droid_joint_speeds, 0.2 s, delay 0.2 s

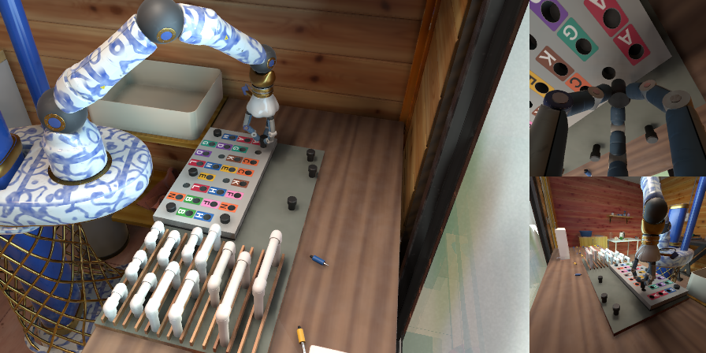R joints 2 45 34 92 -30 52 39, 535 187 100, 1 0 -100, 100 8 1, 18, tips 0 -16 145, 16 10 145, -15 9 146. Torso joints 548. Base. Camera 540 -948 920, 0 76 -65, 100 0 1

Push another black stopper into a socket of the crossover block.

[0.01, 0.00, 0.01, 0.03, -0.02, -0.02, 0.03, 0.84, 0.000, 0.000, 0.000, 0.000, 0.000, 0.000, 0.000, 0.000, 0.000, 0.000, 0.000, 0.000, 0.00]
